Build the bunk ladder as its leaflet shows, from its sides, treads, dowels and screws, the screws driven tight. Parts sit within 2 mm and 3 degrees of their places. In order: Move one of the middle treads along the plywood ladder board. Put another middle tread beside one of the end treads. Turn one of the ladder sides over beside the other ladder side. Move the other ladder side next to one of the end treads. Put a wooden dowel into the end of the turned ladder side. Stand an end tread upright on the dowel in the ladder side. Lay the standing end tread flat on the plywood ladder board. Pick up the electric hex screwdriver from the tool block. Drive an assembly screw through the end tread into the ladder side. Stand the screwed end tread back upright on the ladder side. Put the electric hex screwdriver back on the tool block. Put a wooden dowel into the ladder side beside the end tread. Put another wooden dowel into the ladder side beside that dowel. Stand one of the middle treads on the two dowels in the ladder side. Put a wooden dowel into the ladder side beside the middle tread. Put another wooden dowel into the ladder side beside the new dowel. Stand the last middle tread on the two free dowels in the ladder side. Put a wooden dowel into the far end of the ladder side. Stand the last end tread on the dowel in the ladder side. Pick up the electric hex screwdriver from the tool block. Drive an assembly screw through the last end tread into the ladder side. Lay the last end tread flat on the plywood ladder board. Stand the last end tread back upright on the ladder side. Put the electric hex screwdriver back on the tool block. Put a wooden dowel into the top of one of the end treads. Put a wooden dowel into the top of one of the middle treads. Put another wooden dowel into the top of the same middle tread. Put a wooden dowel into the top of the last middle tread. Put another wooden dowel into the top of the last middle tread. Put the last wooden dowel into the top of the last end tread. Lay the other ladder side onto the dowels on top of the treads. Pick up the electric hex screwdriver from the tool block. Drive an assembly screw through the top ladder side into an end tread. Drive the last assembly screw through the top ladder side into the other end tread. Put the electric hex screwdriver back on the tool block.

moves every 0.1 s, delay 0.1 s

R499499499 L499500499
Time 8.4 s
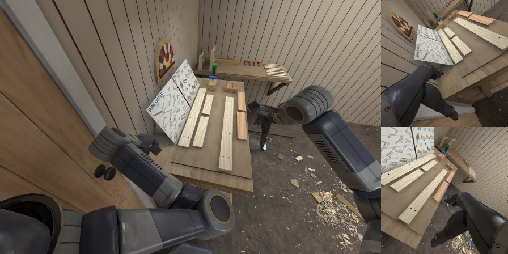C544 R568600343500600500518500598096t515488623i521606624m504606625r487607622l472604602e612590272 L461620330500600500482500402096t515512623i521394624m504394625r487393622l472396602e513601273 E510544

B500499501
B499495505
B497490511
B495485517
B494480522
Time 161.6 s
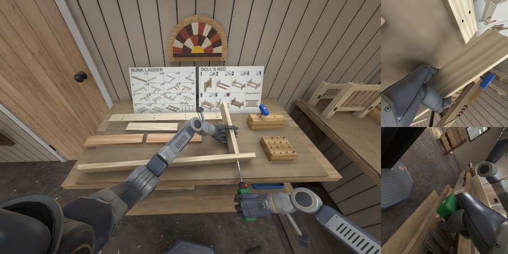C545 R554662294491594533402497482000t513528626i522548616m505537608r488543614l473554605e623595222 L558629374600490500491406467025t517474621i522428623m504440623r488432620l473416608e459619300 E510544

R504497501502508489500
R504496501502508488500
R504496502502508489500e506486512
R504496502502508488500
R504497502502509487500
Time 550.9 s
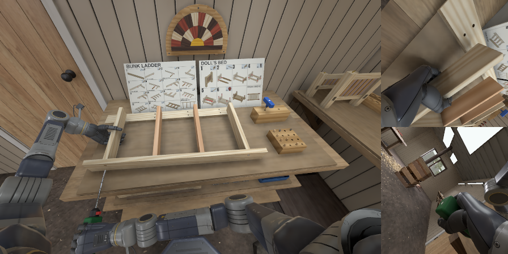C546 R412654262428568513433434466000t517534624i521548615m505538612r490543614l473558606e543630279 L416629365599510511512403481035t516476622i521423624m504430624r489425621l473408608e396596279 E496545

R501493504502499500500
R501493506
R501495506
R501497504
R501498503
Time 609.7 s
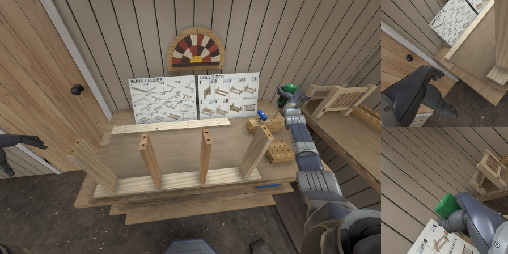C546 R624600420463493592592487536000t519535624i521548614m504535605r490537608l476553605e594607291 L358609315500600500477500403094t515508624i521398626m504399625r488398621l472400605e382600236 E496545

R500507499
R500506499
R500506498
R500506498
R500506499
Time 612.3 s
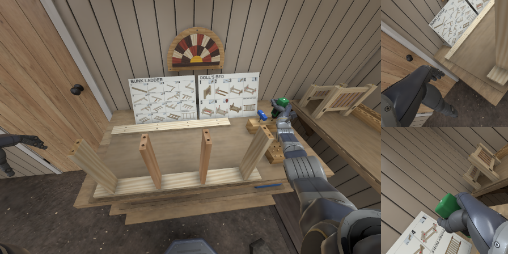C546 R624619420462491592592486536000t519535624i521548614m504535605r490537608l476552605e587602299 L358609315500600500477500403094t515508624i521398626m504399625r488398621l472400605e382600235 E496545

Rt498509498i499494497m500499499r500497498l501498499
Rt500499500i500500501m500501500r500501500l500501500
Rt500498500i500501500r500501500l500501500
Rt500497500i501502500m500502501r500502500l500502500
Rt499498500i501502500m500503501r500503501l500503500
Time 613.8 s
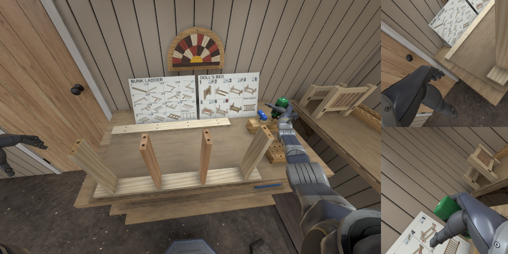C546 R626619416463492592592486536096t516488623i521604625m504605626r488604622l472603603e592610290 L358609315500600500477500403094t515508624i521398626m504399625r488398621l472400605e382600236 E496545

R512502466501500500500r500501500
R512502468
R511502470
R509501475
R507501483
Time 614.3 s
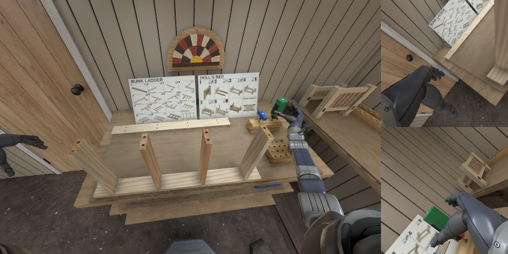C546 R632621399463491592592486536096t515488623i521606624m504606626r488607622l472605602e596619273 L358609315500600500477500403094t515508624i521398626m504399625r488398621l472400605e382600236 E496545

R504501491
hold
hold
R500499499
hold
hold
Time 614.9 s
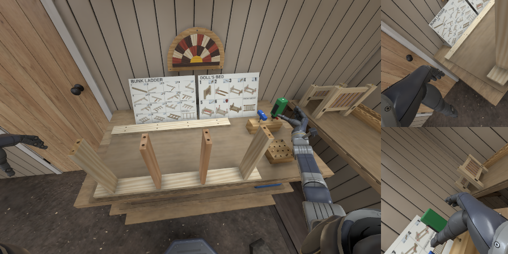C546 R634621396463491592592486536096t515488623i521606624m504606626r488607622l472605602e597619271 L358609315500600500477500403094t515508624i521398626m504399625r488398621l472400605e382599236 E496545

Ri499500500m500492500r500498500
Ri497500500m500465493r500475500l501490505
Ri495500500m501444471r501445484l504460505
Rm502449455r502440459l507438484
Rm501472461r502460446l506446457
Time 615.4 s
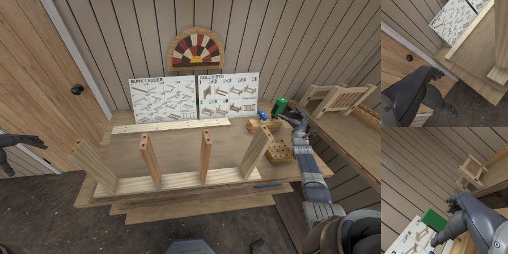C546 R634621396463491592592486536075t515488623i518604625m505552600r488554606l475565607e597619271 L358609315500600500477500403094t515508624i521398626m504399625r488398621l472400605e382600236 E496545

Ri498502499m500491479r501487463l503474454
Rm501498492r501498483l501496474
Ri499502499m500500494r500500495l500501491
R499499498t500504501i499495501l500501496
R495497495498501499500t499511501i499488501
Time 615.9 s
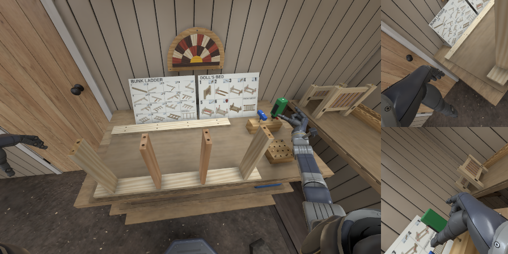C546 R633621396463491592592486536069t515489623i515602625m506544575r490540567l479539561e596619271 L358609315500600500477500403094t515508624i521398626m504399625r488398621l472400605e382600236 E496545

R490495492495502497500t500513501i500489500
R485493490492504493500t500513500i500493499
R484493488490506491500t500512500i500492499
R489494488490507489500t500513500i500488500
R493496490489507488500t500513500i500488500
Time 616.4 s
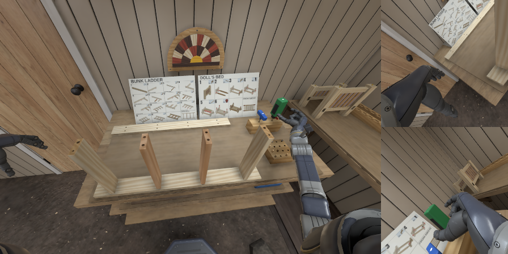C546 R627619391471509595593479530041t515508624i515585625m506544574r490540566l478539559e591626262 L358609315500600500477500403094t515508624i521398626m504399625r488398621l472400605e382600236 E496545

R495499491488507489500t500511500i500488500
R495501490488507489500t500510500i500488500
R495501489488505489500t500509500i500488500
R495501489487504489500t500509500i500489500
R495502489486503489500t500509500i500495500e509497492
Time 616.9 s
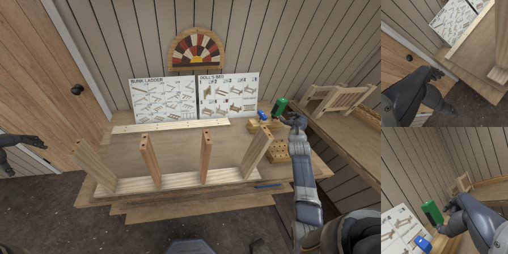C546 R625621386487536592590466527016t515524624i515567626m506544574r490540566l478539559e587630259 L358609315500600500477500403094t515508624i521398626m504399625r488398621l472400605e382600236 E496545

R494503489485501490500t501505499i501493498r500500499e514494491
R494502488485499490500t502524492i504475490m500500498r500500497l501500498e516493491
R494502488486497490500t500504499i500495499m501500500r500500499l501500500
R495501488486495490500t501517494i502486495m500500498r500500498l501500499
R495501488486494490500t499490503i498512504m500500501r500500502l500500501
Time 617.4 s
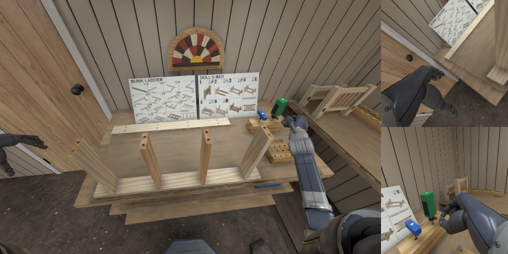C546 R622623379494562579581457539000t516538622i517553622m506544573r490540565l479539559e595626254 L358609315500600500477500403094t515508624i521398626m504399625r488398621l472400605e382599236 E496545

R495500488487493490500t499492503i498511503
R496498488488492490500
R497497488489491490500
R497496489489490490500e527475491
R498495490490489490500
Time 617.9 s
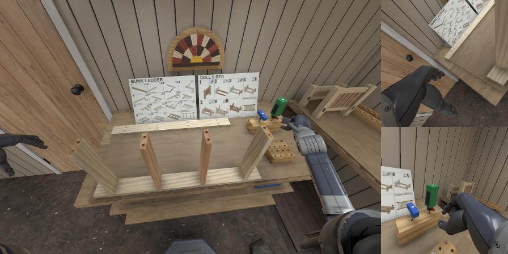C546 R619623373497578562565454561008t515530625i515563625m506544574r490540566l478539559e607617249 L358609315500600500477500403094t515508624i521398626m504399625r488398621l472400605e382599236 E496545

R499493490491488489500
R499493491493488489500
R499493491493488490500
R499494492493487490500
R498495494494486490500
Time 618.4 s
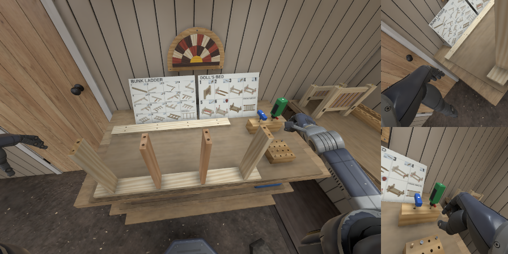C546 R619620368502587550539454580008t515530625i515563625m506544574r490540566l478539559e619601244 L358609315500600500477500403094t515508624i521398626m504399625r488398621l472400605e382599236 E496545

R497498495495485491500e518461496
R495501496495484493500e517456499
R491507497494484496500e514457504
R486512499494483498500
R484516500495483500500e506471514
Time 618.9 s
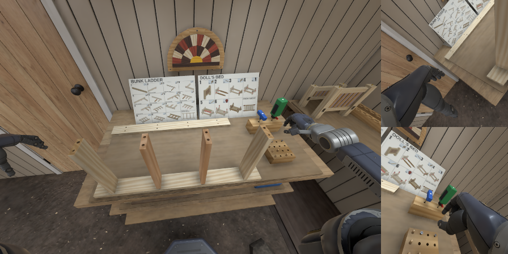C546 R614623366499592540508460591008t515530625i515563625m506544574r490540566l478539559e627579245 L358609315500600500477500403094t515508624i521398626m504399625r488398621l472400605e382600236 E496545

R484517501495484501500e501493513
R483518501494483501500
R482517500494482501500
R482518499494482501500
R483518498493483501500
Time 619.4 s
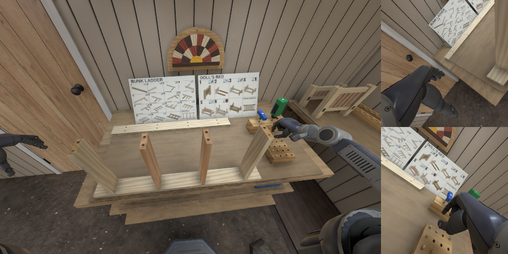C546 R605633366486595528479470593008t515530625i515563625m506544574r490540566l478539559e625584252 L358609315500600500477500403094t515508624i521398626m504399625r488398621l472400605e382599236 E496545

R485518498492484500500
R488518498491486499500e496501523
R492518499490488497500
R500515502489491494500
R511511507491496491500
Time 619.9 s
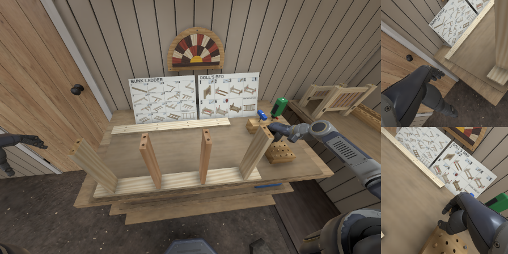C546 R600643366486599506456488589008t515530625i515563625m506544574r490540566l478539559e622585264 L358609315500600500477500403094t515508624i521398626m504399625r488398621l472400605e382599236 E496545

R518508511494499489500
R517505510497500490500
R512502507498501493500
R507500503
hold
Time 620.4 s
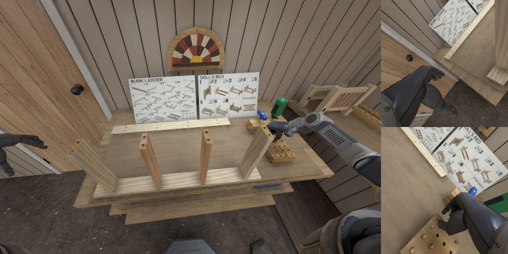C546 R607646370500600499455501589008t515530625i515563625m506544574r490540566l478539559e621581272 L358609315500600500477500403094t515508624i521398626m504399625r488398621l472400605e382599236 E496545

hold
R500500499
L500499499
R500500499e499496502 L500496499e500496501
R500500499e499495502 L500492499e500492501
R500500499e498495502 L501489499e500489500
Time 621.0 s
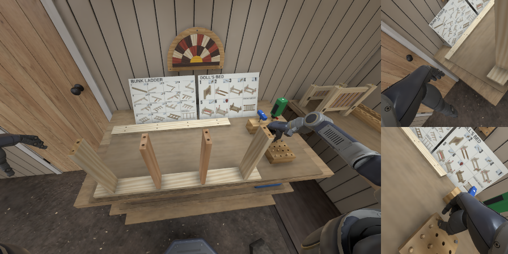C546 R607647370500600499455500589008t515530625i515563625m506544574r490540566l478539559e621581272 L358609315500600500477500403094t515508624i521398626m504399625r488398621l472400605e382599236 E496545

Re497495502 L501487499e500487500
Re496493503 L500484499e500484501
Re495493503 L500482499e500482501
Re495492503 L500481499e500480501
Re494492503 L500480499e500480501
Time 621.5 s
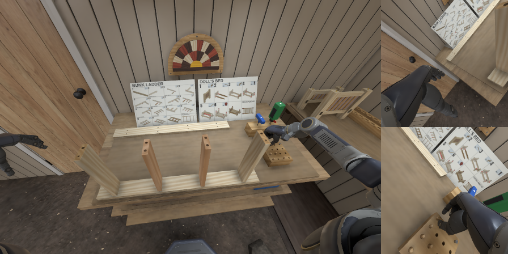C546 R607655370500600499455500589008t515530625i515563625m506544574r490540566l478539559e619585273 L358609315500600500477500403094t515508624i521398626m504399625r488398621l472400605e382598236 E496545

Re494492504 L500479499e500480501
Re494492504 L501479499e500480501
Re494492504 L501480499e500480501
Re493492504 L500482498e500481500
Re494492504 L500484498e501483500
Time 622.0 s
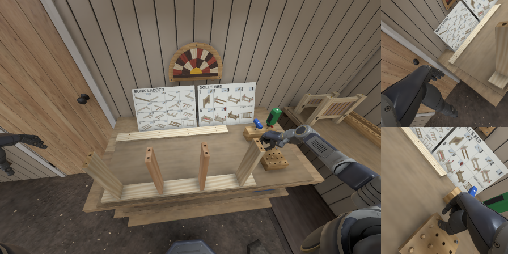C546 R607666370500600499455500589008t515530625i515563625m506544574r490540566l478539559e616591275 L358608315500600500477500403094t515508624i521398626m504399625r488398621l472400605e382598236 E496545

R500499499e494493503 L500486499e500486501
Re496495503 L500489499e500489501
R500499499 L500492499e500492501
hold
hold
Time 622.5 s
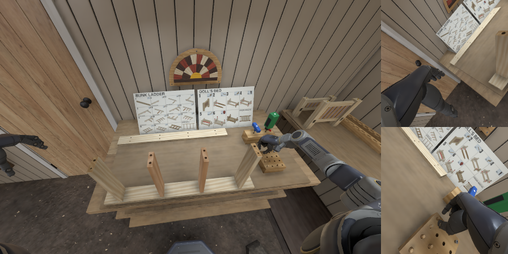C546 R607672370500600500455500589008t515530625i515563625m506544574r490540566l478539559e614595276 L358609315500600500477500403094t515508624i521398626m504399625r488398621l472400605e382600236 E496545

hold
hold
R500504499
R500509499501500500500
R499512499
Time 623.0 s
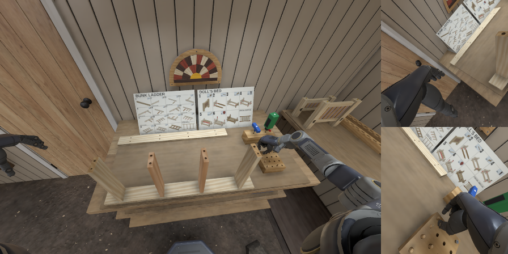C546 R607674370500600500455500589008t515530625i515563625m506544574r490540566l478539559e613597276 L358609315500600500477500403094t515508624i521398626m504399625r488398621l472400605e382600236 E496545

R499511499
R500506499
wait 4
R501499499
hold
hold
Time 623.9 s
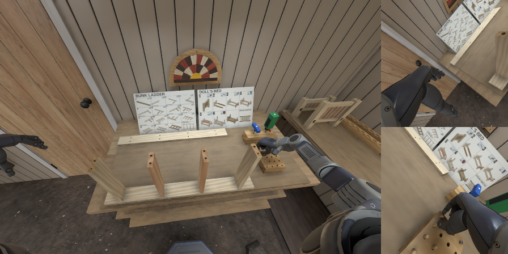C546 R607678370500600500455500589008t515530625i515563625m506544574r490540566l478539559e611599277 L358609315500600500477500403094t515508624i521398626m504399625r488398621l472400605e382599236 E496545

hold
Rt500506500i500496501
hold
Rt500506500i501495500
Rt500506499i500498499
Rt500505500
Rt500505500
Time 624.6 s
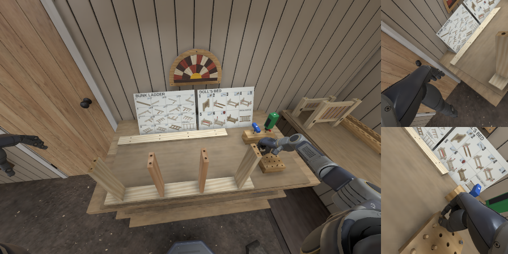C546 R607678370500600500455500589000t515538624i516559625m506544574r490540566l478539559e611599277 L358609315500600500477500403094t515508624i521398626m504399625r488398621l472400605e382599236 E496545

Rt500502499i501495499r500500499
Rt500503498i501493498m500500497r500500497l501500498
hold
Rt501506498i501494498m500500497r500500497l501500497
Ri501495499m500500497r500500497
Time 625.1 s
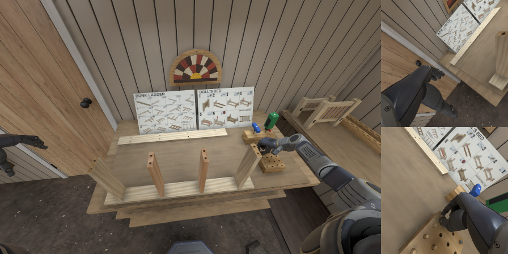C546 R607678370500600500455500589000t515538624i516557625m506544572r490540564l479539558e611599277 L358609315500600500477500403094t515508624i521398626m504399625r488398621l472400605e382599236 E496545

Rm500500497l500500498
Rm500500497r500501498l500501498
Ri501494498m500500497r500501498
R500497499l500501498
R500493499r500501498
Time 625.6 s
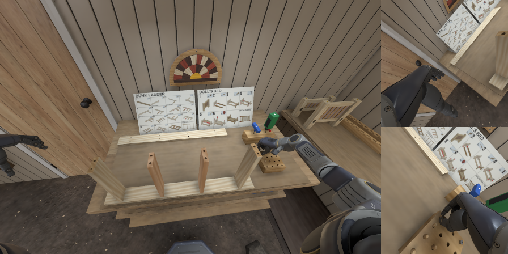C546 R607678370500600500455500589000t515538624i516557625m506544567r490541561l479540555e612598277 L358609315500600500477500403094t515508624i521398626m504399625r488398621l472400605e382599236 E496545

R501488499t501507498m500500499
R500483499
R500478499m500500499r500501499
R500475498e510483497
R497471496m500500499l500500499e511481494
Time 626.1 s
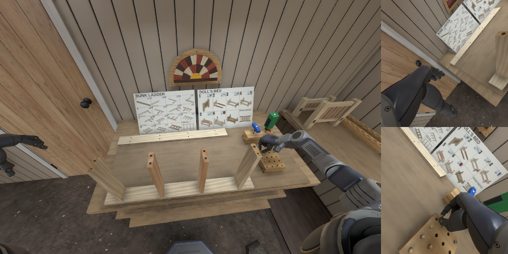C546 R607669370500600500455500589000t515538624i516557625m506544566r490542559l479541553e616593274 L358609315500600500477500403094t515508624i521398626m504399625r488398621l472400605e382600236 E496545

R494467491500499499500t501508498i500494498e513480489
R489463485500498498500m500500499r500500499e515476485
R484458481500497498500i501493498e515473483
R481456479500496499500e513472484
R479455480500495500500e511471484
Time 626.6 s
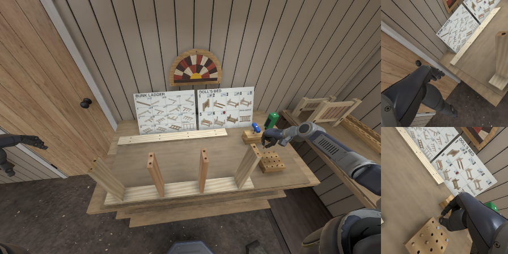C546 R602650364503600501452501588000t515539624i516557625m506544565r490542558l478541552e623579265 L358609315500600500477500403094t515508624i521398626m504399625r488398621l472400605e382600236 E496545

R478455482501495500500
R478454483501495501500
R479454483501494501500e504477490
R479455482500494501500e504475489
R479456481500495501500e502476490
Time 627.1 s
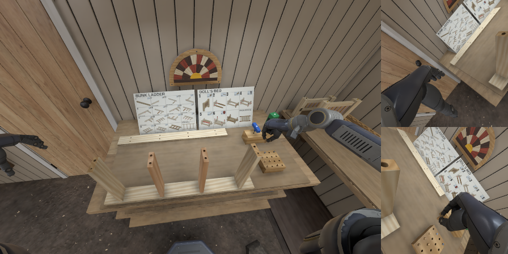C546 R589622353503600503443499582000t515539624i516557625m506544565r490542558l478541552e627565258 L358609315500600500477500403094t515508624i521398626m504399625r488398621l472400605e382599236 E496545

R478457480501494501500e501479490
R477458478500494501500e500479491
R476461476499494501500e500481490
R474467474499494501500e499483491
R471475472498493501500e499486493 L501499499
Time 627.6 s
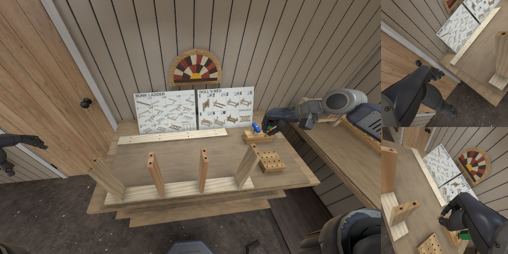C546 R577603343501600503435498576000t515539624i516557625m506544565r490542558l478541552e627554252 L358609315500600500477500403094t515508624i521398626m504399625r488398621l472400605e382600236 E496545

R471487475498493501500e499491497
R475502481498494501500
R482510488498496501500
R491510494
R498506497
